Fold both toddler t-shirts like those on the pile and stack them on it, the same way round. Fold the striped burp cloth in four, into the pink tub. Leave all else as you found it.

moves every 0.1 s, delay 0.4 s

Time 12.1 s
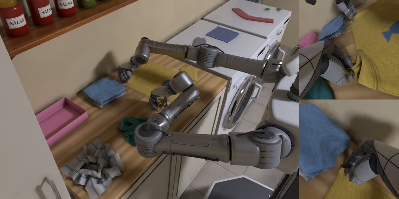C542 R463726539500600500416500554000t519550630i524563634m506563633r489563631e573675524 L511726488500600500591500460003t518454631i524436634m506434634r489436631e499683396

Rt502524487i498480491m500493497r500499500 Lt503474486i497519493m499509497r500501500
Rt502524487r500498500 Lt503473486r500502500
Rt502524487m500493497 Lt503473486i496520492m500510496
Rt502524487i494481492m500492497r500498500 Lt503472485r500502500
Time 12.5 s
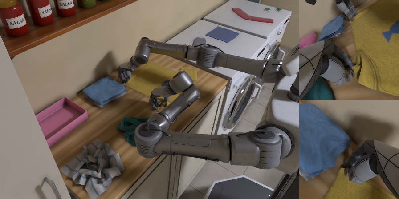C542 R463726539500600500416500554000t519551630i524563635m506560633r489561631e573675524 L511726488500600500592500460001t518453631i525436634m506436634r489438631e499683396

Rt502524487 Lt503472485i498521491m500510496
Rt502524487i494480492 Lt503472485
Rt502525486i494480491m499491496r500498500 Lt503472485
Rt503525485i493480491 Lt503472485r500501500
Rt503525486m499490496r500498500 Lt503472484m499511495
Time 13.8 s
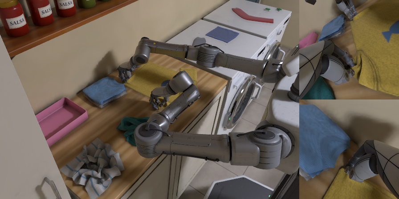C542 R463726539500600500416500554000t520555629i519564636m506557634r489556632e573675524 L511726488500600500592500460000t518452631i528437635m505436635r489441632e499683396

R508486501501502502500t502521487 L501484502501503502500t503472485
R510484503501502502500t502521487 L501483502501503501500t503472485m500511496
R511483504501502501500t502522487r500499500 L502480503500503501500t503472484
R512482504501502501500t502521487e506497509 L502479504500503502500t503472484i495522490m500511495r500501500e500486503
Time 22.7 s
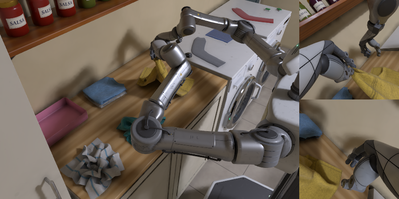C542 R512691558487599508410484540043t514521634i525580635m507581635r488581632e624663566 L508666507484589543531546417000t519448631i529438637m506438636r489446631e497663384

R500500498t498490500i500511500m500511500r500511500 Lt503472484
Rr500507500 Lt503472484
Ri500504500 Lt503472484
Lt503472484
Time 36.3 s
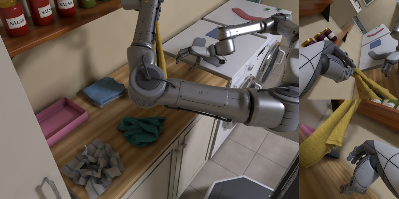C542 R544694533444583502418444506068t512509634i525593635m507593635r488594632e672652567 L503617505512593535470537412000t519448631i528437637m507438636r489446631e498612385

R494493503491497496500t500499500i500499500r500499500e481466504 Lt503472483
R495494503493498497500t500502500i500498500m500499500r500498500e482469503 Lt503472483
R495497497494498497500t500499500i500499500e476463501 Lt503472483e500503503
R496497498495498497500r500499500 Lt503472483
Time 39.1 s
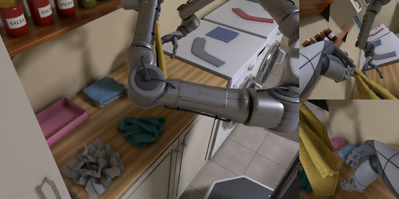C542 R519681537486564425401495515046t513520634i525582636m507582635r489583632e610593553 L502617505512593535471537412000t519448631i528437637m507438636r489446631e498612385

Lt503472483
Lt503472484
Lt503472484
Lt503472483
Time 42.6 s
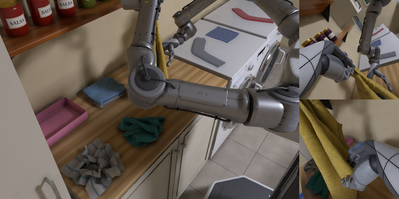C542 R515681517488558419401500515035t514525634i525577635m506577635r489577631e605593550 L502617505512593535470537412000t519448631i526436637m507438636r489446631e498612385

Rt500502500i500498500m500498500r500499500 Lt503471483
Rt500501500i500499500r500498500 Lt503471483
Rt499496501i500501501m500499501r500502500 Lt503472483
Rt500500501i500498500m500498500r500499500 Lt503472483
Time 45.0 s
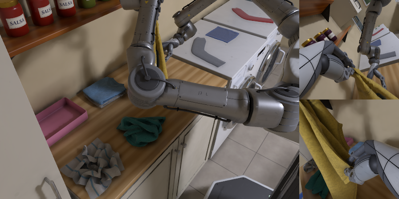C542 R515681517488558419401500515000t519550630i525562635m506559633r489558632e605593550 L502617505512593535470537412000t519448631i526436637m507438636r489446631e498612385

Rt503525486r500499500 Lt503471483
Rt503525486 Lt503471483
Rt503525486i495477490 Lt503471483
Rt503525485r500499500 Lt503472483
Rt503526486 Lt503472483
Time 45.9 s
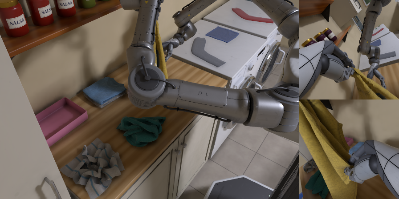C542 R515681517488558419401500515000t519552630i522563636m506559634r489556632e605593550 L502617505512593535470537412000t519448631i526436637m507438636r489446631e498612385

Rt503526485m500491496 Lt503472483
Rt503526485r500499500 Lt503471483
Rt503526485 Lt503471483
Rt503526485 Lt503471483
Rt503526485 Lt503472483
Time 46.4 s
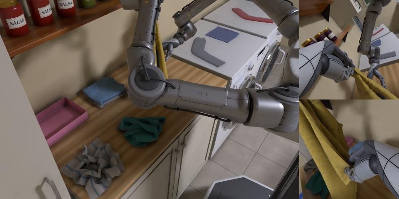C542 R515681517488558419401500515000t519552630i527562636m506559634r489556632e605593550 L502617505512593535470537412000t519448631i526436637m507438636r489446631e498612385

Rt503526485 Lt503472483
Rt503526485 Lt503471483
Rt503526485 Lt503471483
Rt503526485 Lt503471483
Rt503526485 Lt503472483
Rt503526485 Lt503472483
Rt503526485 Lt503471483
Rt503526485 Lt503471483
Rt503526485 Lt503471483
Rt503526485 Lt503472483
Rt503526485 Lt503472483
Rt503526485 Lt503471483
Rt503526485 Lt503471483
R502499500501500501500t503526485 Lt503471483
R505497503505500502500t503526485 L501499500501499500500t503472483
R507496506508501503500t503526485 L501498501502499500500t503472483
R508495508510501504500t503526485 L500498500502499500500t503471483
R508494508510501505500t503526485 L500498501502499500500t503471483
R507493508510501505500t503526485 L500498501t503471483
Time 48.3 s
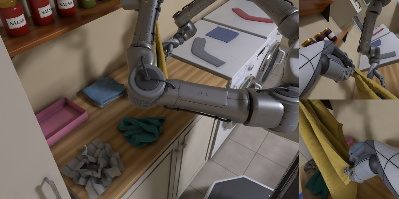C542 R515681518487558419401500515000t519552630i527562636m506559634r489555632e605593550 L502617505512593535470537412000t519448631i526436637m507438636r489446631e498612385

R507493508510501504500t503526485 L501498501501499500500t503472483
R508493509510500504500t503526485 L500498501502498500500t503472483
R508492509509500505500t503526485 L500499501t503471483
R508491508509501505500t503526485 L500499501502499499500t503471483
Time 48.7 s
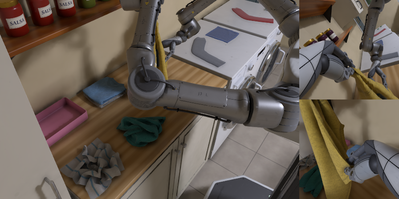C542 R517680521482567428402492516000t519552630i527562636m506559634r489555632e611589552 L502617505512592538472540413000t519448631i526436637m507438636r489446631e498613384

R507490509510501504500t503526485 L501498501t503471483
R507490509510501504500t503526485 L501498501501499500500t503472483
R508490509510501504500t503526485 L500498501502498500500t503472483
R508490510510501505500t503526485 L500499501t503471483
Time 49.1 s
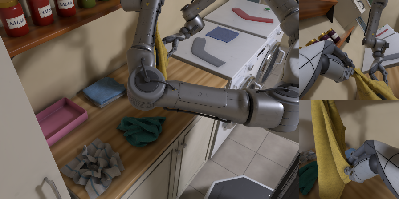C542 R520678526477575438403483515000t519552630i527562636m506559634r489555632e618586554 L501616506511591540474541413000t519448631i526436637m507438636r489446631e497613384

R507489509510501505500t503526485 L500499501501499500500t503471484
R507489510510501504500t503526485 L500499501502499500500t503472483
R507489510509501504500t503526485 L500499501502499500500t503472483
R507488509509501504500t503526485 L500498501502499500500t503472483m499514493
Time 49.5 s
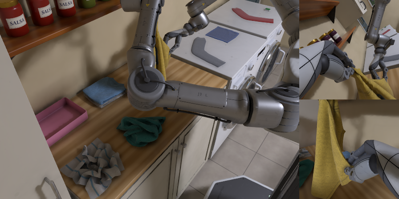C542 R522674531471582450404474514000t519552630i527562636m507559634r489555632e625584556 L501616508511590542475543413000t519448631i526436637m507438636r489446631e497614384

R508489510510501504500t503526485 L500498501501499499500t503471483
R508489510510501505500t503526485 L500499501501498499500t503471483
R507488510509501504500t503526485 L500499501502498500500t503471483
R507487511507503503500t503526485 L500499501t503471483
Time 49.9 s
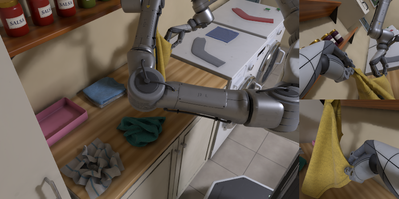C542 R525670536464586463407466511000t519552630i527562636m507559634r489555632e633583558 L501616509511589544477545414000t519448631i526436637m507438636r489446631e497615384

R507486512505506502500t503526485 L500499500501498500500t503471483
R508485513504508501500t503526485 L500499501502498500500t503471483
R508483513504508501500t503526485 L500498501502498500500t503471483
R508481514504508501500t503526485 L500498501502498499500t503471483
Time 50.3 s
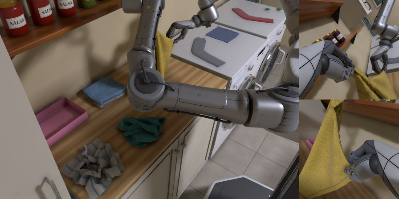C542 R528665542458588476409458507000t519553630i527562636m507559634r489555632e642583560 L500616510511588546479547414000t519448631i526436637m506438636r489446631e497615384

R507481514504508501500t503526485 L500498501501498500500t503471483
R507480514504508501500t503526485 L500499501501498500500t503471483e500499503
R507480514504507501500t503526485 L500498502502498500500t503471483e500499502
R506480513504507501500t503526485 L500499501502498500500t503471483e500500502
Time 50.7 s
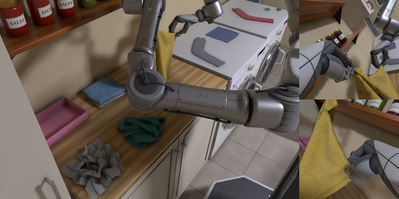C542 R530659548454588486411456513000t519553630i527562636m507559634r489555632e649581560 L500616511510587548481549415000t519448631i526436637m506438636r489446631e497616384

R505480512504508501500t503526485 L500499501502498500500t503471483
R504480511504508501500t503526485e506499498 L500498501502498500500t503471483
R503481510504507501500t503526485e506502501 L500498501501498500500t503471483
R502482510502507501500t503526485 L500499502501498500500t503471483
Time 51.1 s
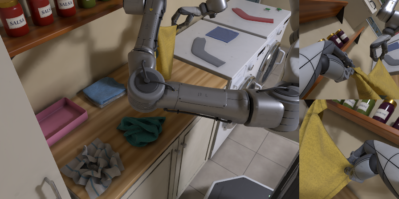C542 R533651555451587496414453521000t519553630i527562636m507559634r489555632e655577558 L499615512508586550484551415000t519448631i526436637m506438636r489446631e497615384

R502482509501506500500t503526485 L500499502502498499500t503471483
R502483508501506500500t503526485e499495497 L499500501502498499500t503471483
R501483507500506500500t503526485e500499499 L499499501502498500500t503471483
R501484507500506500500t503526485e500500500 L500498501502498500500t503471483
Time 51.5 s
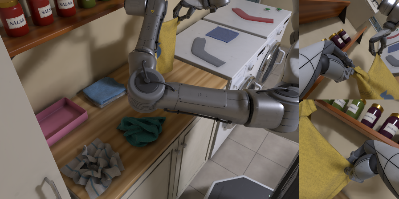C542 R535643561450587507418451527000t519553630i527562636m507559634r489555632e659576557 L499615514507585552486552416000t519448631i526436637m506438636r489446631e497615384

R501483507500506500500t503526485e499500500 L501498502501498500500t503471483
R501483507500506500500t503526485e498501501 L501499502501498500500t503471483
R500483507500506500500t503526485 L500499502502498500500t503471483
R499483506501506500500t503526485 L500499501502498500500t503471483
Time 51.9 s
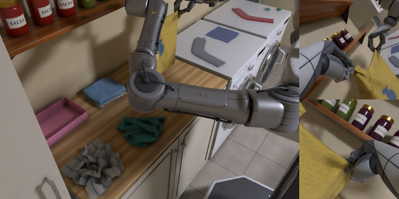C542 R535636566451586512420450534000t519553630i527562636m507559634r489555632e661574556 L498615515506584554489554417000t519448631i526436637m506438636r489446631e497616384

R498484504501505500500t503526485 L500499501501498500500t503471483
R498484504500506500500t503526485 L500499501501498500500t503471483
R499485503500506500500t503526485 L500499501502498500500t503471483
R500491501t503526485 L500499500t503471483
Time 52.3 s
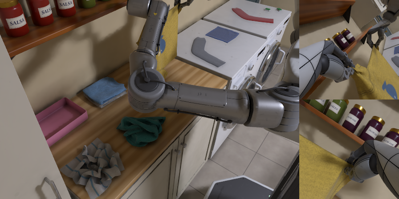C542 R535629570452586516424450542000t519553630i527562636m507559634r489555632e662574556 L498615517505583556492556418000t519448631i526436637m506438636r489446631e497616385

Rt503526485 Lt503471483
R500498499t503526485 L501498499t503471483
Rt503526485 Lt503471483
Rt503526485 Lt503471483
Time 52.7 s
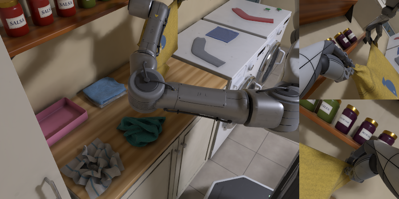C542 R534623573454587520427451548000t519553630i527562636m506559634r489555632e661572554 L498615518503582557494557418000t519448631i526436637m506438636r489446631e497617385

R501499498t503526485 Lt503471483
Rt503526485 Lt503471483
Rt503526485 Lt503471483
Rt503526485 Lt503471483
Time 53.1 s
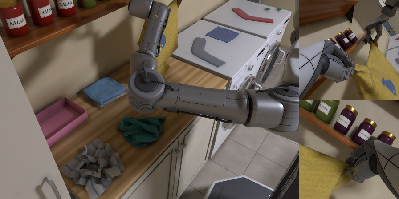C542 R534623573454587520428450548000t519553630i527562636m507559634r489555632e661571554 L498614519503582558494558419000t519448631i526436637m506438636r489446631e497617386

Rt503526485 Lt503471483
Rt503526485 Lt503471483
Rt503526485 Lt503471483
Rt503526485 Lt503471483
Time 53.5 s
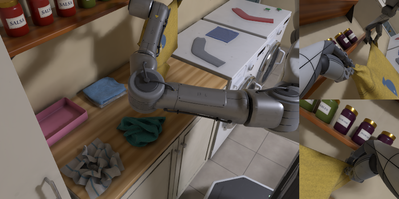C542 R534623573454587520428450548000t519553630i527562636m507559634r489555632e661571554 L498614518503582558494558419000t519448631i526436637m506438636r489446631e497617386

Rt503526485 Lt503471483
Rt503526485 Lt503471483
Rt503526485 Lt503471483
Rt503526485 Lt503471483
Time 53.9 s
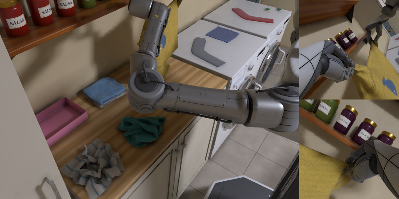C542 R534623573454587520428450548000t519553630i527562636m507559634r489555632e661571554 L498614519503582558494558419000t519448631i526436637m506438636r489446631e497617385

Rt503526485 Lt503471483
R500500503501500501500t503526485 L500499503501499500500t503471483
R500502508502501502500t503526485 L498499509t503471483
R500503511502501503500t503526485 L497500513502499499500t503471483
R500503511502501503500t503526485 L498500513503498500500t503471483
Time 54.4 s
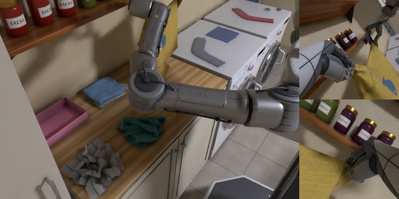C542 R534623573454587520428450548000t519553630i527562636m507559634r489555632e661571554 L498614519503582558494558419000t519448631i526436637m506438636r489446631e497617385

R500503510503502503500t503526485 L499500512503498500500t503471483
R500502508503502502500t503526485 L498499510503498500500t503471483
R499502507503501502500t503526485 L498499508503498500500t503471483
R499502507503501503500t503526485 L499499507503498500500t503471483
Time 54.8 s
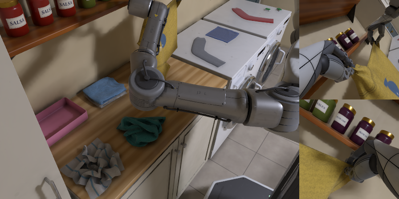C542 R534624577452585523430447547000t519553630i527562636m507559634r489555632e661573555 L496615523503580559496559420000t519448631i526436637m506438636r489446631e497618389

R500503506502501503500t503526485 L499500507503498500500t503471483
R501503505502501502500t503526485 L499500506502498500500t503471483
R501503503503501502500t503526485 L499499504502498500500t503471483
R500502501503501503500t503526485 L500499502503498500500t503471483
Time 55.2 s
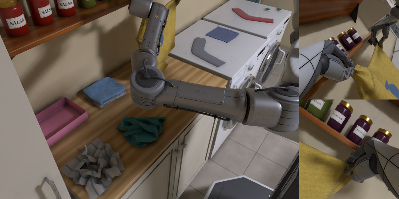C542 R533625582449582527432443546000t519553630i527562636m507559634r489555632e660575556 L495615528501578562498562422000t519448631i525436637m506438636r489446631e498620393

R500503500502502503500t503526485 L501500500503498500500t503471483
R500502499502502502500t503526485 L501501499503499500500t503471483
R500502498502501501500t503526485 L500500499502499500500t503471483
R500502498t503526485 L500501499t503471483
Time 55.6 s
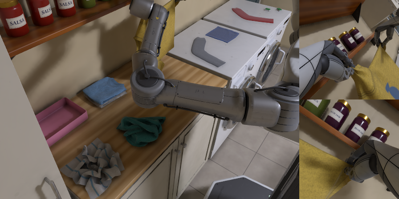C542 R533627584447579530435439545000t519553630i527562636m507559634r489555632e661578558 L494615532499576565500565424000t519448631i525436637m506438636r489446631e498622396

R501502499t503526485 L501502498t503471483
R501502499t503526485 L501504498t503471483
R502504497t503526485 L502506497t503471483
R504507495t503526485 L504508495499500500500t503471483
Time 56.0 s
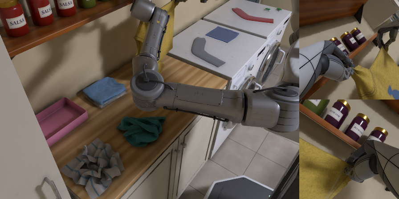C542 R532628585445577533438436545000t519553630i527562636m506559634r489555632e660580559 L494615532498574567502567426000t519448631i525436637m506438636r489446631e498626397

R507511493499500499500t503526485 L507510493t503471483
R509513492t503526485 L509513491498500500500t503471483
R509515492499500499500t503526485e499502501 L509515491t503471483
R507515492499500499500t503526485 L508515493498500500500t503471483
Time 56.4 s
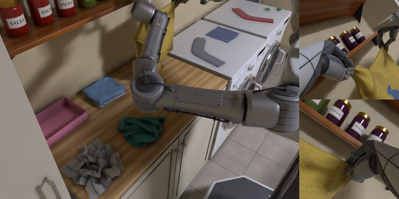C542 R533631585445577533438436545000t519553630i527562636m506559634r489555632e660581559 L495618532498574567502567426000t519448631i525436637m506438636r489446631e498627397

R505515493499500498500t503526485 L505515494498500500500t503471483
R504514496499499497500t503526485 L504514496498501500500t503471483
R503514497498499497500t503526485 L503515497497500500500t503471483
R502514497498499498500t503526485 L502515498497500500500t503471483e500500500
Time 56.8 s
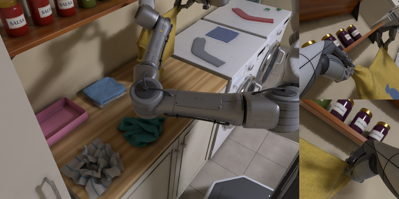C542 R536637582446578532437438546000t519553630i527562636m506559634r489555632e662582560 L498624529498576565502565424000t519448631i525436637m506438636r489446631e498632394

R502515497498499498500t503526485 L502514498497500500500t503471483
R502515497499499498500t503526485 L501514497497500500500t503471483
R502515497499499497500t503526485 L502515497497500500500t503471483
R502515497498499497500t503526485 L503515497497500500500t503471483
